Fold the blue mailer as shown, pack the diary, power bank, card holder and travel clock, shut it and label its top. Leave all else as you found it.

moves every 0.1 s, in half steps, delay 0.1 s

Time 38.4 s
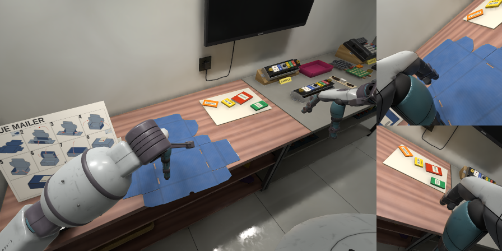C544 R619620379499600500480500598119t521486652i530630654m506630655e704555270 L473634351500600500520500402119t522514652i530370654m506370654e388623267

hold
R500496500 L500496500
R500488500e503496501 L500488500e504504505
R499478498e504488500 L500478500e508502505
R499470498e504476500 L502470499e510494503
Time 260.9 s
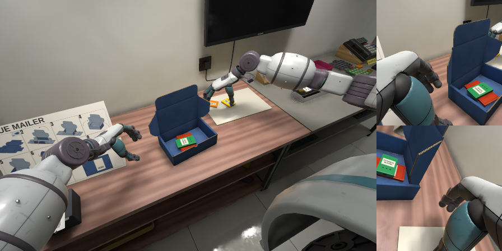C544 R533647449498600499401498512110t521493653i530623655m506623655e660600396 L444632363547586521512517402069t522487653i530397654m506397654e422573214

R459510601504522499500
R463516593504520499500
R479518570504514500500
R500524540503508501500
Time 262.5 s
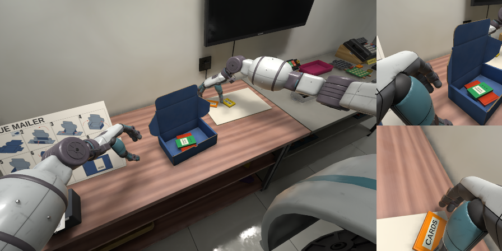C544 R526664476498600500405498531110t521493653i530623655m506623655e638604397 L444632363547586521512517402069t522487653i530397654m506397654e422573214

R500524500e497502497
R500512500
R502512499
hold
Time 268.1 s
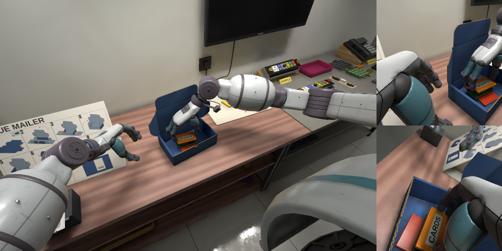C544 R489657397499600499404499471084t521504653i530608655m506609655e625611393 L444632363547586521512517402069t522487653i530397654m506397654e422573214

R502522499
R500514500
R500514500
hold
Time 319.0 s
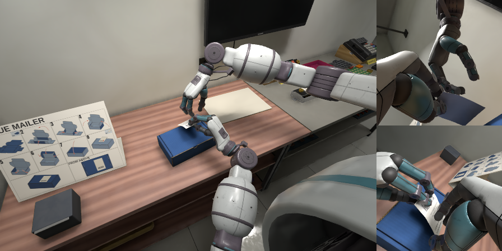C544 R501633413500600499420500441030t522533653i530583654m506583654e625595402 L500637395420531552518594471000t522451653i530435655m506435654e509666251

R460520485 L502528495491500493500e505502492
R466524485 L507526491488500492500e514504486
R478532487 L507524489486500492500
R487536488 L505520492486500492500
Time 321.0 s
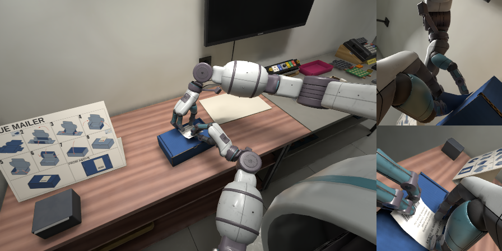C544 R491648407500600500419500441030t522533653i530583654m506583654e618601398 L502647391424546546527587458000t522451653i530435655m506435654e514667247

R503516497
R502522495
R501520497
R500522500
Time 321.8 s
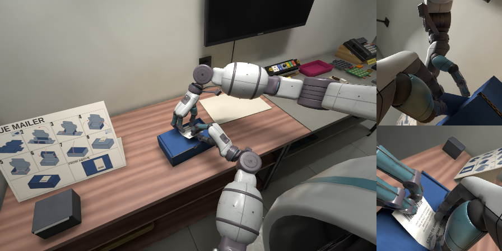C544 R491650406500600500419500441030t521532653i530583654m506582654e618602398 L502648391424546546527587458000t522452653i530435655m506435654e514667247

hold
Rt501508499m500499500
Rt501505500i500499500
hold
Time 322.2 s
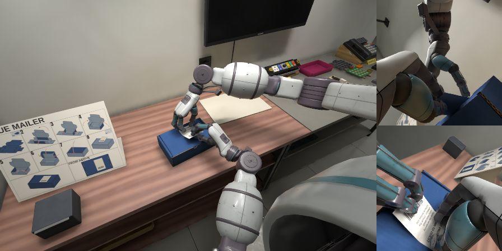C544 R492650407501600500419501441025t521535652i530579653m506581653e618602398 L502648391424546546526587458000t522452653i530435655m506435654e514667247

Rt500503500i500501501 Lt500496499i500503499m500502499
Rt500502500i500502501m500501501 Lt499500500i500501500m500501500
Rt500501500m500502501 Lt500501500i500499500m500499500
Ri500503501
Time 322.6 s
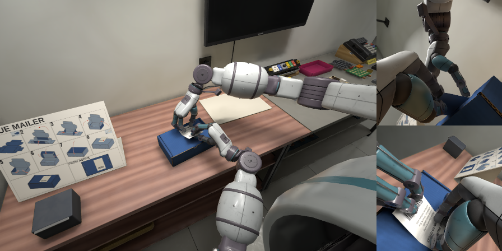C544 R492650406501600501419501441024t521535653i530578654m506580654e618602398 L502648391424546546526587458000t522452653i530435655m506435655e514667247

Rt501500500i500504501 Lt500501500i500498500m500498500
Lt500501500i500498500m500498500
Lt499505500i500494500m500494500
Lt499510500i500490500m500490500
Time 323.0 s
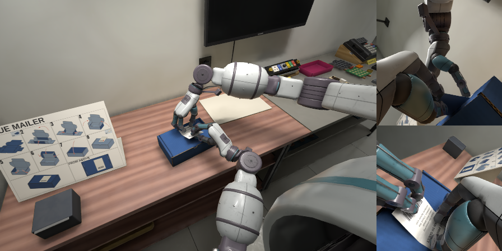C544 R491650406500600500419501441025t521534653i530578654m506580654e618602398 L503647391424546546527587458003t522455653i530432655m506432655e514667247

Lt499512499i500490500m500490500
Rt500500501 Lt499511499i500493500
L500500500t498507499
Lt498504499
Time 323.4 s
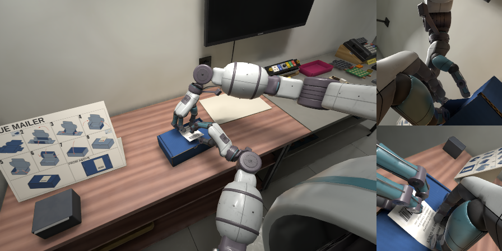C544 R491650406500600500419501441026t521534653i530579654m506581654e618602398 L502647391424546546527587458024t523466653i530422655m506422655e514667247

hold
Lt497503500
Lt497502500
Lt497502501
hold
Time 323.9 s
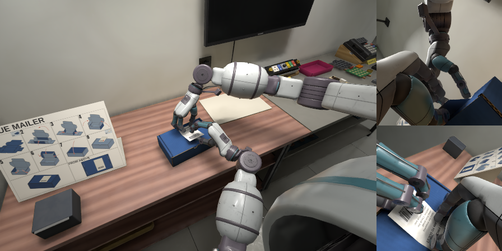C544 R491650406501600500419501441026t521534653i530580654m506581654e618602398 L502647391424546546527587458024t522466652i530422655m506422655e514667247

L501502497t497501501
L500502496
L502504495t497500500
L503504492t497500500
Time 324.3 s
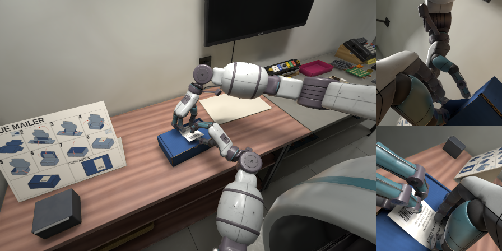C544 R491650406501600500419501441026t521534653i530580654m506581654e618602398 L503647390424546546527587458024t522466653i530422655m506422655e514667246

L505502492t497500500
L505502492
L508500486
L510500481t499500500
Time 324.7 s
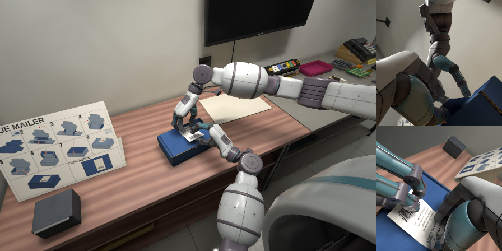C544 R491650406501600500419501441026t521534653i530580654m506581654e618602398 L503648389424546546527587458022t520465653i530422655m506422655e515667245

L510500481t502498500
L510502481t502497500
L510500481
L510500481e499498485
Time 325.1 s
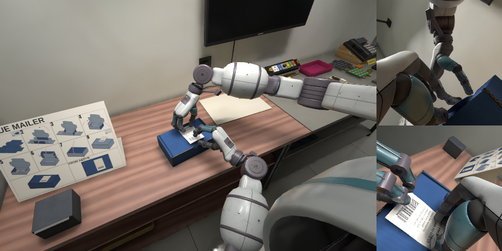C544 R491650406500600500419501441026t521534653i530580654m506581654e618602398 L506647384424546546527587458021t520464653i530422655m506422655e516667241

L508502486
hold
hold
hold
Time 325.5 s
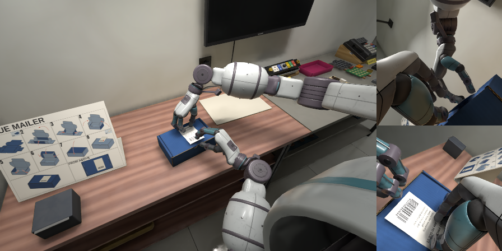C544 R491650406500600501419501441026t521534653i530580654m506582654e618602398 L508647381424546546526587458020t521462653i530422655m506422655e516667239

hold
hold
L498502505
hold
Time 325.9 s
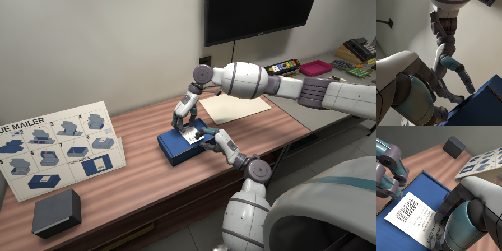C544 R491650406500600501419501441026t521534653i530580654m506582654e618602398 L508647381424546546526587458020t521462653i530422655m506422655e516667239

hold
L499504503
hold
L500504500
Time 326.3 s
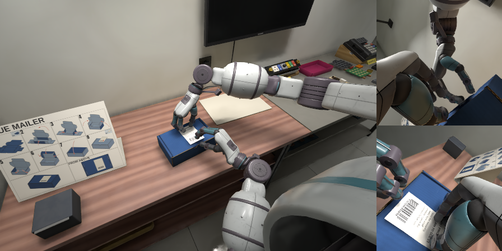C544 R491650406500600501419501441026t521534653i530580654m506582654e618602398 L508647382424546546526587458020t521462653i530422655m506422655e516667239

L505506485497500497500
L512510470492500495500
L516520462486500490500
L514532463481500488500
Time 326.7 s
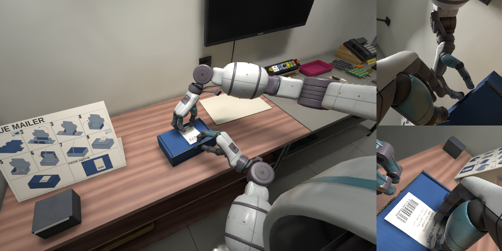C544 R491650406500600501419501441026t521534653i530580654m506582654e618602398 L510650376426551543530583453020t521462653i530422655m506422655e519667234

L506548483478502487500e514500480
L497562503478502487500e508500499
L489554517484500491500
L487540518
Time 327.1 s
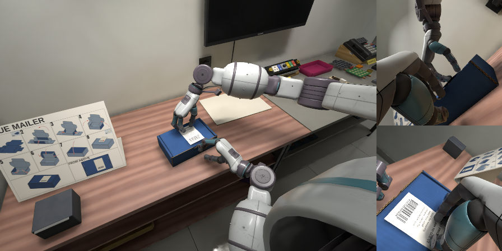C544 R491650406500600501419501441026t521534653i530580654m506582654e618602398 L511660374430562536535573442020t521462653i530422655m506422655e521667231

L492520512
L496508506
L499502503
hold
hold
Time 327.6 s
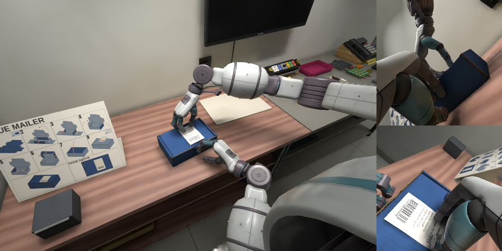C544 R491650406500600500419501441026t521534653i530580654m506582654e618602398 L510663375431563535536572441020t521462653i530422655m506422655e521667233

R503520492
R508518486
R513516478
R518514469498500501500
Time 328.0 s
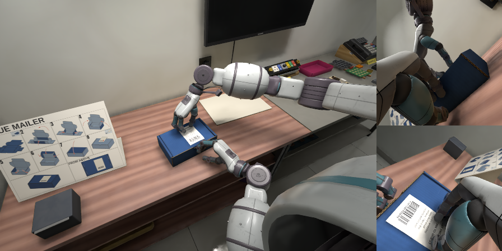C544 R492650405500600501419501441027t517534653i530581654m506582654e619602398 L510664376431563535536572441020t521462653i530422655m506422655e521667233

R522514468
R520514469
R518512469
R518512469t503499500m500501500
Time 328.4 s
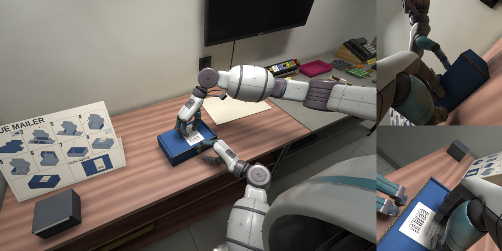C544 R496650398500600501419500441027t518534653i530581655m506582654e625604397 L510663376431563535536572441020t521462653i530422655m506422655e521667233

R518512469
R518512469
R518512469
R519512471
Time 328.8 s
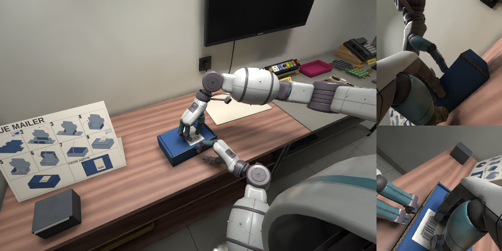C544 R499650393500600501419500441028t519534653i530581654m506583654e629606397 L510664376431563535536572441020t521462653i530422655m506422655e521667233

R516512475
R512512481
hold
hold
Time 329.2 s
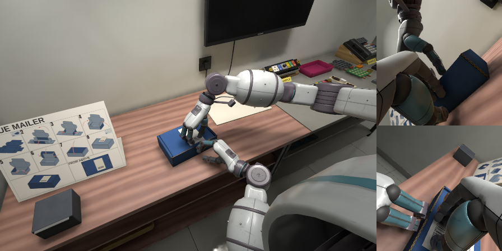C544 R502651388500600500419500441028t519534653i530581654m506583654e632607396 L510664376431563535536572441020t521462653i530422655m506422655e521667233

hold
R503504497t502498500i500503500m500502500 L511488483
R503492497t502493500i500508500m500507500 L519474465t500502500i500498500m500498500
R501472497t502487500i500514500m500512500 L505464462t500505500i500495500m500495500
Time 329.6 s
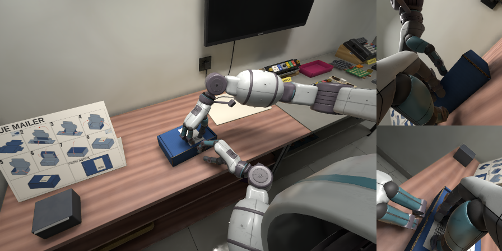C544 R502651388500600500419500441030t520533653i530583655m506584654e632607396 L511662373431563535536572441020t521462653i530422655m506422655e521667232

R503452501498502501500t501486500i500514500m500513500 L483460468t500508500i500491500m500491500
R518454513496510501500 L466450468t501510500i500489500m500489500
R537464524492520501500 L458442462t501511500i500489500m500489500e467490474
R557462536487528501500 L448442460e457488471
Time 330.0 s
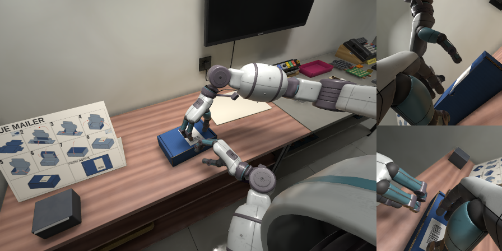C544 R506641390499600497415498448059t521518653i530598655m506598654e638604398 L506650365431563535536572441042t521473653i530410655m506410655e517665224

R569454542485534501500 L441448463e454486470
R575452544485538501500 L437450464e453484471
R575452544485540501500 L437452464e451482474
R573452545485538501500 L448462470
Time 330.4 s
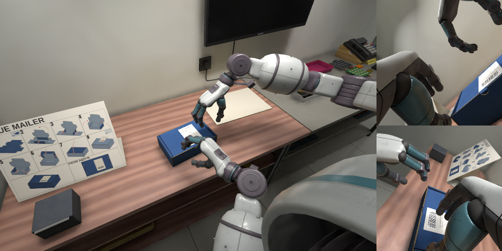C544 R521631399496599487404493473060t522518653i530598655m506598654e657600397 L493639357431563535536572441050t522477653i530407655m506406655e507661218

R570454544485536501500e582472490 L464474479
R558462536487530501500 L483486489
R542472525491522499500
R522486513496512500500
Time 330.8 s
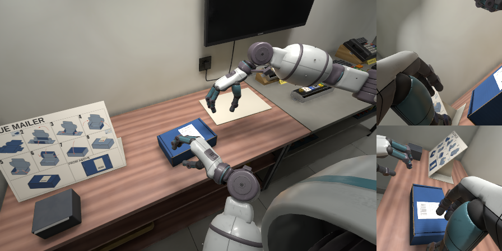C544 R533623406492598480401491495060t522518653i530598655m506598654e669596395 L488635354431563535536572441050t522477653i530407655m506406655e503660216

L498502501
hold
R498502501
hold
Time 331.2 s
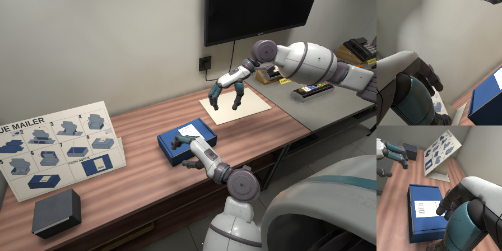C544 R534621407492597479400491498060t522518653i530598655m506598654e672595394 L488635354431563535536572441050t522477653i530407655m506406655e503660216

hold
L502500499
L503500497
hold
hold
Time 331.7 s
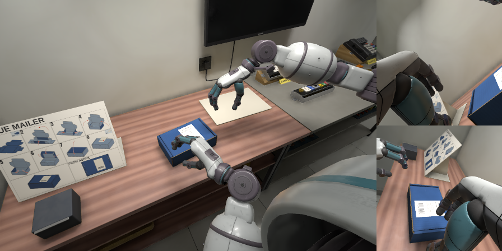C544 R535622407492597479400491498060t522518653i530598655m506598654e672595394 L488635353431563535536572441050t522477653i530407655m506406655e503660215

hold
hold
hold
hold
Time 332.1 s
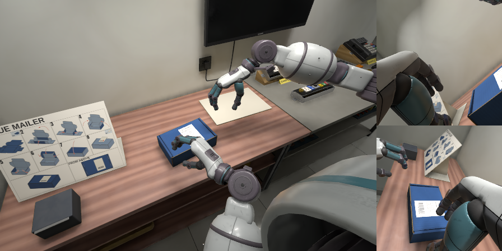C544 R535622407492597479400491498060t522518653i530598655m506598654e672595394 L488635353431563535536572441050t522477653i530407655m506406655e503660215

hold
hold
hold
hold
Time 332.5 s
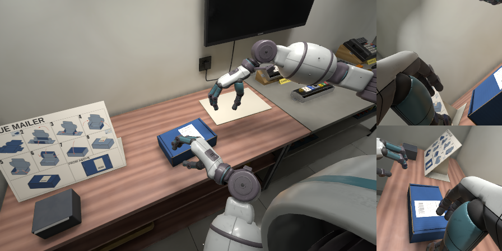C544 R535622407492597479400491498060t522518653i530598655m506598654e672595394 L488635353431563535536572441050t522477653i530407655m506406655e503660215

done
